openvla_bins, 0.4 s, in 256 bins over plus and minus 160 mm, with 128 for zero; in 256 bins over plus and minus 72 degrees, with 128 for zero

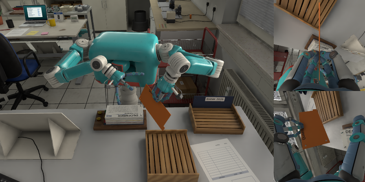R -21 -5 1027, 78 62 8, -7 -4 100, 126, tips 0 -95 107, 95 0 109, 0 95 109, -93 0 110. L 97 38 959, -34 70 62, -22 58 -78, 2, tips 0 8 122, 7 0 122, 0 -7 123, -8 0 123. Base. Camera 1583, -2 -82 -57

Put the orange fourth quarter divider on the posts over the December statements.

145 135 125 120 122 118 255 128 128 128 128 128 128 128 128 128 128 128 128 124 116 146 111 158 165 0 128 128 128 128 128 128 128 128 128 128 128 128 128 128 128
